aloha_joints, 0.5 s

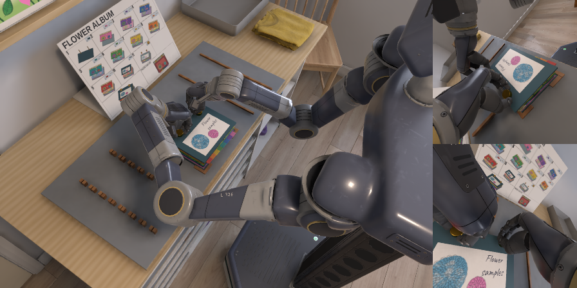R joints -15 30 -16 90 -18 -91 42, 543 -55 85, 1 1 -100, 96 -27 1, 0, tips 25 45 120, 24 54 125, 7 60 126, -10 42 57, -22 42 51. L joints 19 67 -71 53 97 -83 -80, 538 51 81, 0 0 -100, 30 95 0, 17, tips 16 -32 124, 24 -64 125, 5 -64 126, -10 -43 56, -22 -41 51. Torso joints 601. Base. Camera 161 547 941, 24 -51 -83, -85 -53 7
[0.339, 1.174, -1.247, 0.931, 1.697, -1.444, -1.390, 0.18, 0.016, -0.032, 0.124, 0.024, -0.064, 0.125, 0.005, -0.064, 0.126, -0.010, -0.043, 0.056, -0.022, -0.041, 0.051, -0.258, 0.523, -0.274, 1.567, -0.315, -1.585, 0.729, 0.00, 0.025, 0.045, 0.120, 0.024, 0.054, 0.125, 0.007, 0.060, 0.126, -0.010, 0.042, 0.057, -0.022, 0.042, 0.051, 0.601, 0.000, 0.000, 0.000]

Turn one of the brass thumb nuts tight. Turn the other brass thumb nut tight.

[0.348, 1.169, -1.243, 0.940, 1.691, -1.434, -1.370, 0.35, 0.016, -0.024, 0.124, 0.024, -0.072, 0.125, 0.005, -0.073, 0.125, -0.010, -0.040, 0.059, -0.021, -0.038, 0.054, -0.249, 0.513, -0.274, 1.578, -0.304, -1.587, 0.699, 0.41, 0.013, 0.018, 0.125, 0.024, 0.072, 0.126, 0.006, 0.072, 0.126, -0.010, 0.041, 0.064, -0.021, 0.040, 0.057, 0.601, 0.000, 0.000, 0.000]
